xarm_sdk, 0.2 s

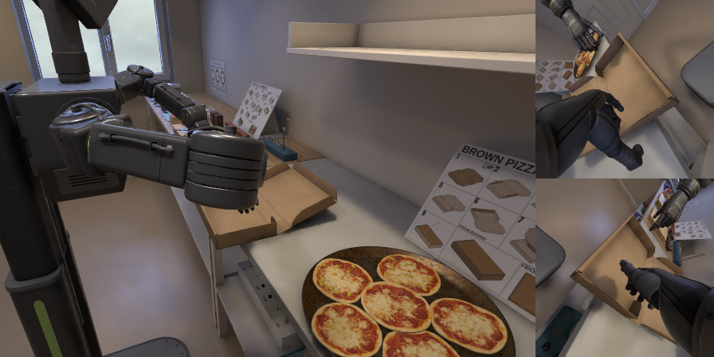R 386 -150 949, 18 -20 -96, 17 97 -17, 0, tips 54 80 67, 20 67 88, 4 71 94, -11 65 89, -26 57 77. L 389 190 949, 17 21 -96, -18 97 18, 43, tips 14 -3 99, 14 -79 102, 4 -39 81, -8 -34 55, -18 -33 50. Base. Camera 133 -840 1380, 38 83 -40, 91 -41 0
right.set_servo_cartesian([386.5, -150.3, 948.6, -170.0, 11.9, 172.2])
right.set_gripper_position(0)
right.move_thumb(54.2, 80.1, 67.0)
right.move_index(19.5, 67.1, 87.6)
right.move_middle(4.1, 70.8, 93.7)
right.move_ring(-11.4, 65.5, 89.0)
right.move_little(-26.3, 57.4, 76.6)
left.set_servo_cartesian([389.5, 189.6, 948.6, 169.7, 11.7, -171.8])
left.set_gripper_position(455)
left.move_thumb(14.4, -3.3, 99.2)
left.move_index(13.8, -79.2, 101.6)
left.move_middle(4.3, -38.9, 80.7)
left.move_ring(-8.3, -33.6, 55.2)
left.move_little(-17.8, -32.8, 50.2)
base.move(0.0, 0.0, 0.0)

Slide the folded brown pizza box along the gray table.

right.set_servo_cartesian([386.5, -150.3, 948.5, -170.0, 11.9, 172.2])
right.move_index(19.5, 67.2, 87.6)
right.move_ring(-11.4, 65.4, 89.0)
right.move_little(-26.4, 57.0, 76.9)
left.set_gripper_position(850)
left.move_thumb(14.4, 9.7, 104.2)
left.move_index(18.8, -86.2, 105.6)
left.move_middle(5.3, -84.9, 105.7)
left.move_ring(-9.2, -33.9, 55.3)
left.move_little(-17.6, -32.8, 50.4)
